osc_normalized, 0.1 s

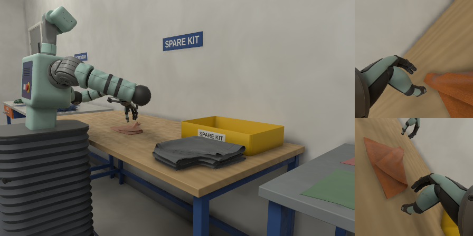R 446 -49 102, 6 3 -100, 91 42 7, 47, tips 13 9 104, 18 69 105, 4 69 105. L 619 238 115, 4 0 -100, -100 -7 -4, 47, tips 13 -10 104, 18 -69 105, 4 -69 105. Base. Camera -288 -1369 349, 63 76 -16, 77 -63 0

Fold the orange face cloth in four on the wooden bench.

[0.000, 0.000, 0.000, 0.000, 0.000, 0.000, -0.16, 0.000, 0.000, 0.000, 0.000, 0.000, 0.000, 0.000, 0.000, 0.000, -0.116, 0.016, 0.008, 0.004, -0.014, -0.084, -0.17, 0.000, 0.000, 0.000, 0.000, 0.000, 0.000, 0.000, 0.000, 0.000, 0.000, 0.000, 0.000]
